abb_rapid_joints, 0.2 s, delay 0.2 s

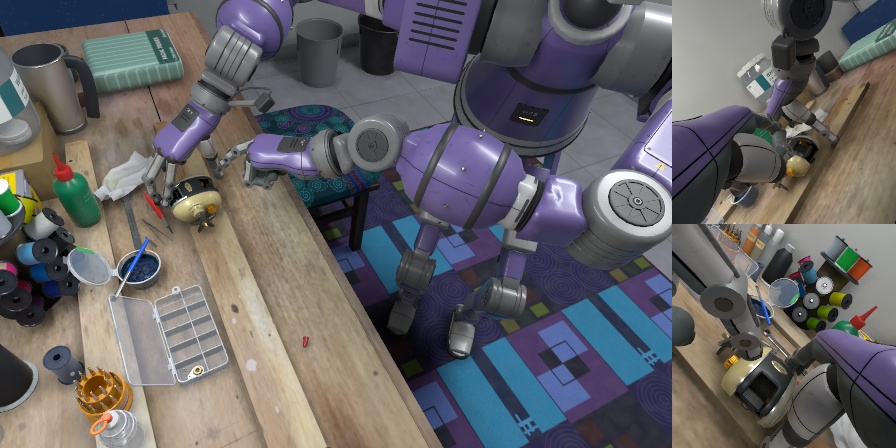R joints -43 62 70 125 51 -53 45, 377 -510 33, 7 -5 -100, 90 -44 9, 95, tips 15 -8 124, 24 100 126, 7 103 125, -10 40 66. L joints 111 -15 -88 84 49 -37 26, 381 -379 81, 10 -39 -91, -10 91 -40, 0, tips 33 -78 94, 29 -110 121, 6 -40 64, -10 -38 59. Torso joints 264. Camera 821 -125 579, -63 -18 -75, -34 94 6
T_ROB_R: MoveAbsJ [-42.7,61.9,70.5,125.0,51.0,-52.5,45.3], vmax, fine, tool0;
T_ROB_R: g_MoveTo 94.7;
T_ROB_R: Set_thumb [15.3,-8.3,124.2];
T_ROB_R: Set_index [23.8,100.1,126.1];
T_ROB_R: Set_middle [6.5,102.7,124.9];
T_ROB_R: Set_ring [-9.8,40.4,65.5];
T_ROB_L: MoveAbsJ [111.1,-15.1,-88.2,83.8,48.8,-37.3,26.4], vmax, fine, tool0;
T_ROB_L: g_MoveTo 0.0;
T_ROB_L: Set_thumb [32.6,-77.9,94.5];
T_ROB_L: Set_index [29.4,-109.8,121.3];
T_ROB_L: Set_middle [5.7,-39.8,64.1];
T_ROB_L: Set_ring [-9.9,-37.5,58.7];
Set_torso [263.9];

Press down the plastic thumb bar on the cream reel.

T_ROB_R: MoveAbsJ [-42.5,62.6,71.8,124.4,52.5,-53.6,44.4], vmax, fine, tool0;
T_ROB_R: g_MoveTo 95.7;
T_ROB_R: Set_thumb [15.3,-12.7,123.1];
T_ROB_R: Set_index [23.7,106.0,124.6];
T_ROB_R: Set_middle [6.5,106.0,125.9];
T_ROB_R: Set_ring [-9.8,40.5,65.0];
T_ROB_L: Set_thumb [33.1,-78.4,95.0];
T_ROB_L: Set_index [29.3,-109.4,121.5];
T_ROB_L: Set_middle [5.8,-39.8,64.7];
T_ROB_L: Set_ring [-9.9,-37.6,58.6];
